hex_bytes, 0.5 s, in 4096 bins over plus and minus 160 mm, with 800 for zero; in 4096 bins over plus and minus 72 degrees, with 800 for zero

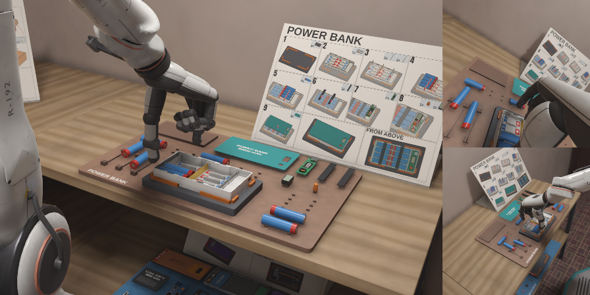R -71 441 944, 0 100 0, 66 0 75, 66, tips 21 7 177, 21 126 178, 9 62 106, -14 58 93, -31 55 85. Camera 527, 2 43 90, 100 -4 0

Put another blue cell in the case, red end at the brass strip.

A8892185D7FF800AEF9FE80484B8008037BF7FF8007F57F9800800800800800800
